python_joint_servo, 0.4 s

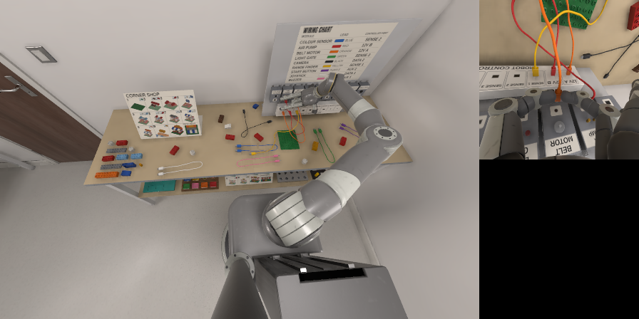R joints 63 86 78 67 -83 66 -116, 774 -276 174, 41 26 -87, -13 96 23, 7, tips 0 -17 157, 30 126 155, 0 13 160, -30 127 155. Torso joints 853. Base. Head -4 62. Camera 4 152 923, 47 -3 -88, -7 -100 0
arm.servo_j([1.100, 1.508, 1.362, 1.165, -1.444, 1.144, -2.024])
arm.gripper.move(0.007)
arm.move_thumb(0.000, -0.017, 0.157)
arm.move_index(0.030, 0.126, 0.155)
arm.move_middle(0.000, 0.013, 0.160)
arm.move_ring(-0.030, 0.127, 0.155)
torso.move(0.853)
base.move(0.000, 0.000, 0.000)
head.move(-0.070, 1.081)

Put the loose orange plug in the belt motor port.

arm.servo_j([1.063, 1.504, 1.373, 1.102, -1.438, 1.176, -2.056])
arm.gripper.move(0.000)
arm.move_thumb(0.000, -0.010, 0.153)
arm.move_middle(0.000, 0.001, 0.153)
torso.move(0.854)
head.move(-0.068, 1.081)
